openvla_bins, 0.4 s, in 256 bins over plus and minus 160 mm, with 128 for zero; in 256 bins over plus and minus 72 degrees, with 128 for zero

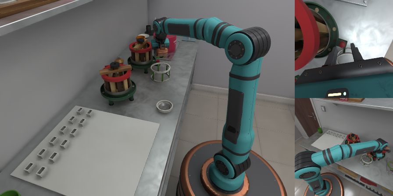R 81 -292 1258, -1 60 80, 99 -9 7, 42. Base. Camera 1499, -2 -78 -62

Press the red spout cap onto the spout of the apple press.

162 110 77 128 128 128 96 128 128 128
